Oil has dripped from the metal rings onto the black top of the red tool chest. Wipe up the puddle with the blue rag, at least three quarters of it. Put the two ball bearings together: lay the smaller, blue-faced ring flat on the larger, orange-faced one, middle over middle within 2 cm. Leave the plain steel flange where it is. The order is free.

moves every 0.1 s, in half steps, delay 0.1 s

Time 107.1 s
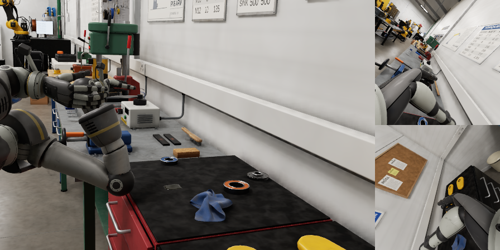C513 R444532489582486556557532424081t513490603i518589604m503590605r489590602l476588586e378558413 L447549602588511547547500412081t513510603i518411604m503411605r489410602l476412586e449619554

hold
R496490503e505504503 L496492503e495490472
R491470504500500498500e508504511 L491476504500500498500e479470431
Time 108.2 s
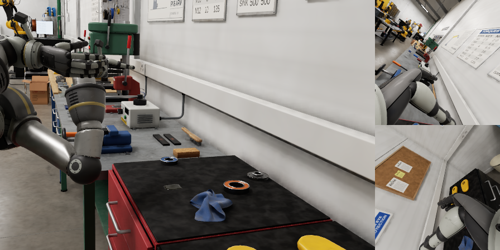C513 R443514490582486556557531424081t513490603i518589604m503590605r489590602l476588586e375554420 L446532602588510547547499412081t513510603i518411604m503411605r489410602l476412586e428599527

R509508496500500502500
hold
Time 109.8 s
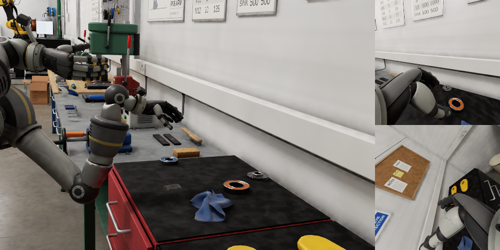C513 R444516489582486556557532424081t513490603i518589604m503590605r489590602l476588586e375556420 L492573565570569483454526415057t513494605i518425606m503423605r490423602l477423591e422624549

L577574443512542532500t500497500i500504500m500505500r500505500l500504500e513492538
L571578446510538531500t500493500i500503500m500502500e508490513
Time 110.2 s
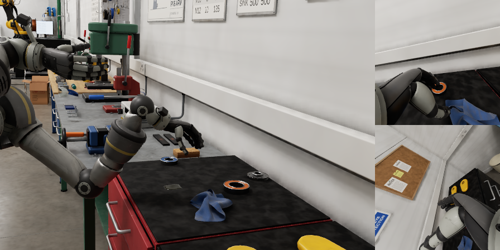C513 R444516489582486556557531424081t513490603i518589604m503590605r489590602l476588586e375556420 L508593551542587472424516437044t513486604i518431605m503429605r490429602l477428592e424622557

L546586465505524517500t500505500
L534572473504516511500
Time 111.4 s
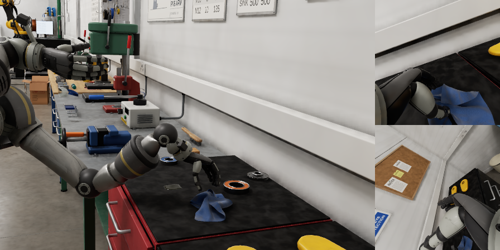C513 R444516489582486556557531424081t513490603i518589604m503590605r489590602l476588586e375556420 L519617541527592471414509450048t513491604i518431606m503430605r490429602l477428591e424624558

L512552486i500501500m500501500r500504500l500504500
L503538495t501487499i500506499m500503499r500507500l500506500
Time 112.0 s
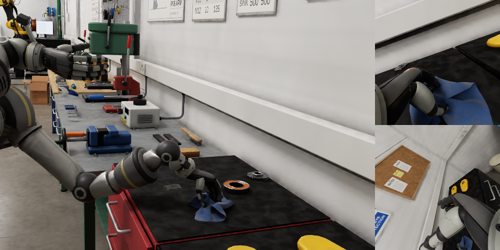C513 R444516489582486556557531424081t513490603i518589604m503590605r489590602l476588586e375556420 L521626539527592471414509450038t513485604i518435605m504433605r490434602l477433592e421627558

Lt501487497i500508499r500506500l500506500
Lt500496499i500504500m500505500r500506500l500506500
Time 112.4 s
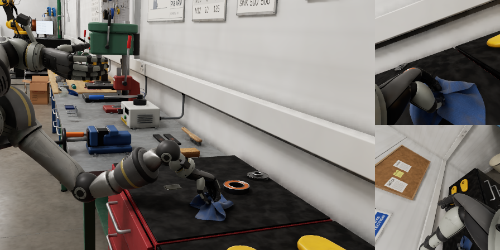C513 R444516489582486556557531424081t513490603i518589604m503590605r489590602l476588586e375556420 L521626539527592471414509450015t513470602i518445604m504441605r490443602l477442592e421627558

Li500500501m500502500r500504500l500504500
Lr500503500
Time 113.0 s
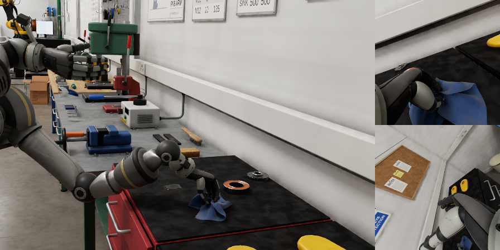C513 R444516489582486556557531424081t513490603i518589604m503590605r489590602l476588586e375556420 L521626539527592471414510450002t514464600i518451603m504446604r490448602l477446592e421627558

Lm500509497r500502500l500502500
Lt505475484i501519492r500503500l500503500
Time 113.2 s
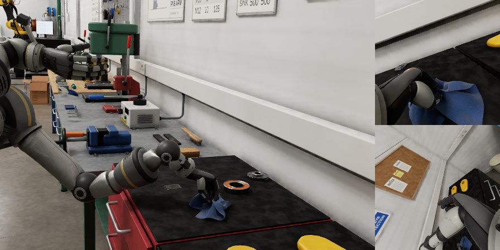C513 R444516489582486556557531424081t513490603i518589604m503590605r489590602l476588586e375556420 L521626539527592471414509450000t512460599i514450604m503450603r490449602l477448592e421627558

L500492500t506475483i502520491m501508497r500503500l500503500
L500466500t506474483i503521491m501509497r500503500l500503500
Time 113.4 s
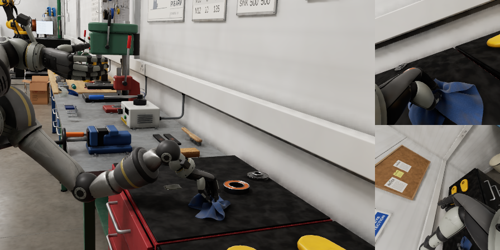C513 R444516489582486556557531424081t513490603i518589604m503590605r489590602l476588586e375556420 L521626539527592471414509450000t512460599i514450604m503450603r490451602l477449592e421627558

L500438500t506474482i502522490m501510496r500503500
L498414500l500502500
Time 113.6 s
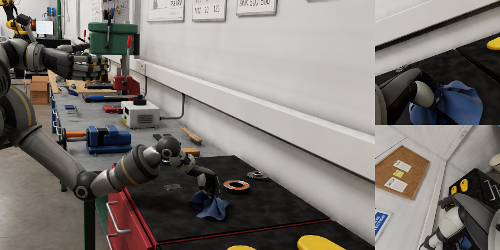C513 R444516489582486556557531424081t513490603i518589604m503590605r489590602l476588586e375556420 L521621539527592471414510450000t513459600i517449604m504450604r490453602l477451592e422625558

L495402505t505474482i500523490m500511496r500502500l500502500
L488400514500498500500
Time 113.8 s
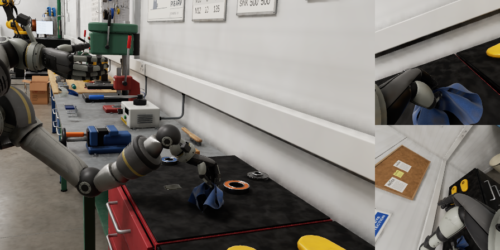C513 R444516489582486556557531424081t513490603i518589604m503590605r489590602l476588586e375556420 L520608539527592471414510450000t514459600i517450605m503451604r490454602l477452592e427619556

L478408526500496502500t505473481i499524489
L464422547500490502500t505472480m501511495r500502500l500502500
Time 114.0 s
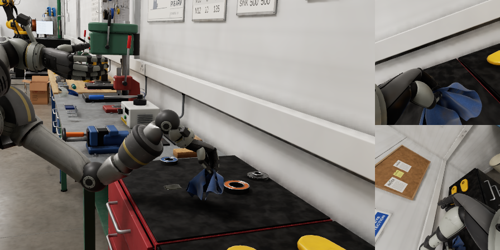C513 R444516489582486556557531424081t513490603i518589604m503590605r489590602l476588586e375556420 L518598542527592471415509448000t513460600i517450605m502452604r490455602l477453592e430615556

L451444564502488502500i500524488
L442470574502486502500t505472480i498525488m502510495
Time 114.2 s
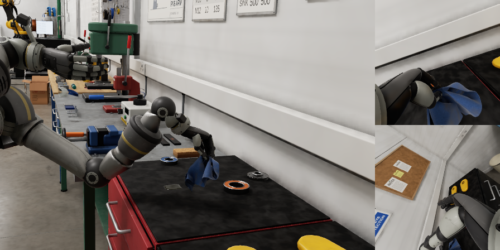C513 R444516489582486556557531424081t513490603i518589604m503590605r489590602l476588586e375556420 L513591549529592473417509445000t514459600i518450605m502453604r490456602l477454592e430614559

L440492580503484504500l500501500
L438504581503484504500m502510495r500501500e483530550
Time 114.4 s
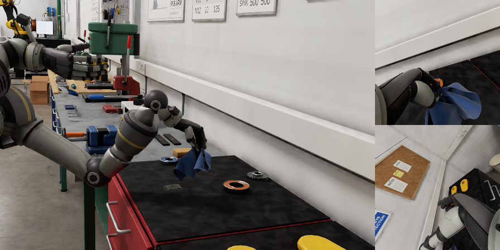C513 R444516489582486556557531424081t513490603i518589604m503590605r489590602l476588586e375556420 L508590555529592475420509441000t514458600i518450606m503453604r490456602l477455592e430615561

L436506583502484502500t505472480i498526487l500501500
L436508581502484502500m501511495
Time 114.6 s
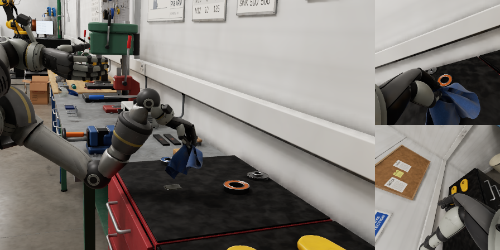C513 R444516489582486556557531424081t513490603i518589604m503590605r489590602l476588586e375556420 L501591564530593478423509436000t514458600i518450606m503453604r490457602l477455592e428618566

L442508574503486504500r500501500
L456506559503490504500t505471479l500501500e486518523
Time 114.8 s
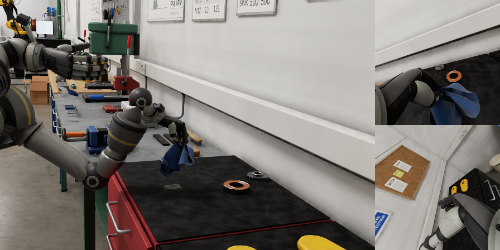C513 R444516489582486556557531424081t513490603i518589604m503590605r489590602l476588586e375556420 L493592575531593480428509431000t514458600i519450606m504453605r490457602l477456592e425623573

L471504540500492502500e491512496
L485504519i497527487e495506485
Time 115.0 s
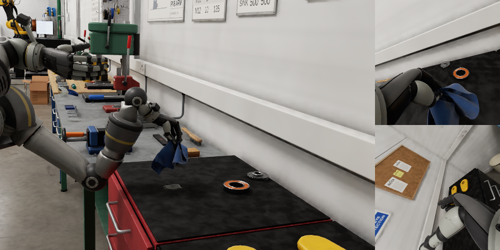C513 R444516489582486556557531424081t513490603i518589604m503590605r489590602l476588586e375556420 L489592579531593481430509429000t514458600i519449606m505453605r490458602l477456592e424624573

Lm499512494
Lr500501500
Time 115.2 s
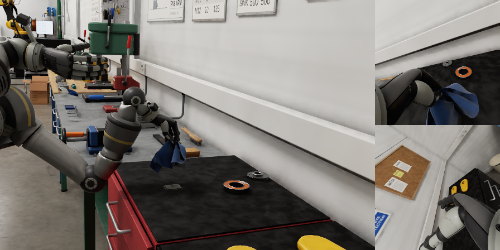C513 R444516489582486556557531424081t513490603i518589604m503590605r489590602l476588586e375556420 L489592580531593481430509429000t514458601i519450606m505453605r490458602l477457592e423624572

Li497527486l500501500
Lt505470478
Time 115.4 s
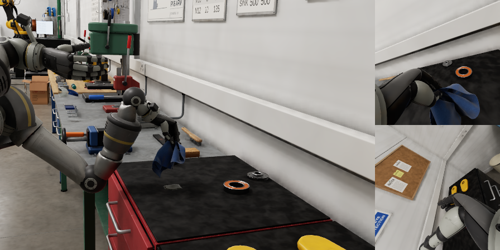C513 R444516489582486556557531424081t513490603i518589604m503590605r489590602l476588586e375556420 L489593580531593482430509429000t514458601i519450606m501455604r490458602l477457592e423624572

R500500500 Li497528486m503510495r500501500
hold
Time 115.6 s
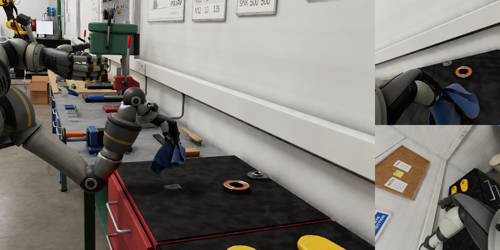C513 R444516489582486556557531424081t513490603i518589604m503590605r489590602l476588586e375556420 L489592580531593482430509429000t514458601i519449606m501455604r490459602l477457592e423624572

hold
Ll500501500
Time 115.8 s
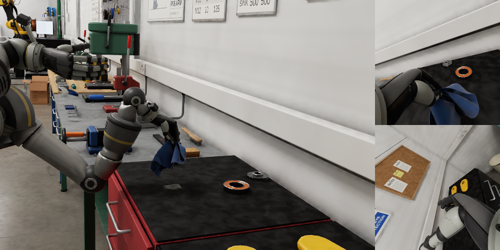C513 R444516489582486556557531424081t513490603i518589604m503590605r489590602l476588586e375556420 L489592580531593482430509429000t514458601i519449606m501455605r490460602l477458592e423624572

hold
hold
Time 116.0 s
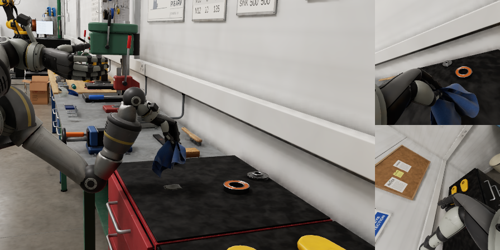C513 R444516489582486556557531424081t513490603i518589604m503590605r489590602l476588586e375556420 L489592580531593482430509429000t514458601i519449606m501455605r490460602l477458592e423624572

hold
hold
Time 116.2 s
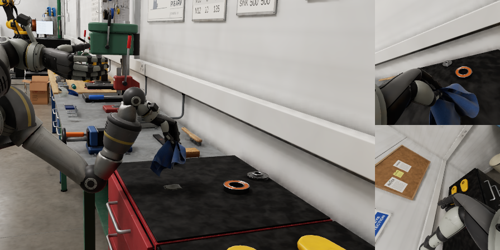C513 R444516489582486556557531424081t513490603i518589604m503590605r489590602l476588586e375556420 L489592580531593482430509429000t514458601i519449606m501455605r490460602l477458592e423624572

hold
hold
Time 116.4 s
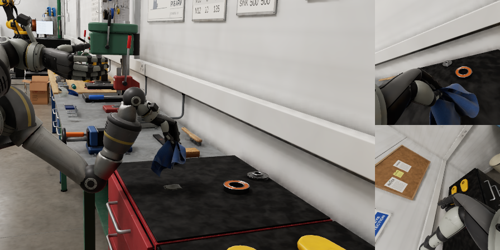C513 R444516489582486556557531424081t513490603i518589604m503590605r489590602l476588586e375556420 L489592580531593482430509429000t514458601i519449606m501455605r490460602l477458592e423624572

hold
hold
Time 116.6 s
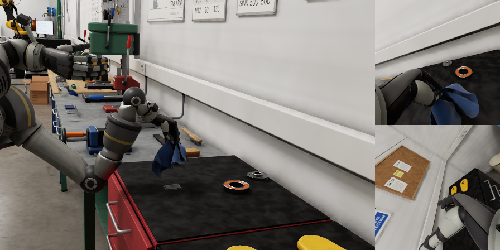C513 R444516489582486556557531424081t513490603i518589604m503590605r489590602l476588586e375556420 L489592580531593482430509429000t514458601i519449606m501455605r490460602l477458592e423624572

hold
hold
